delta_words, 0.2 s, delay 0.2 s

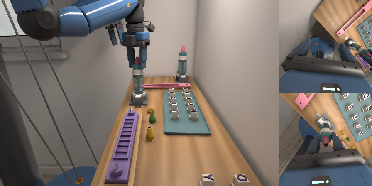R -15 158 700, 0 100 0, 84 -1 -55, 41. L -109 94 940, 19 98 0, 52 -10 -85, 94. Base. Camera 312, -2 37 93, 100 5 0

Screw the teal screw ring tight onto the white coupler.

R down 1 tipaway 0 open 10 L right 0 B500500500
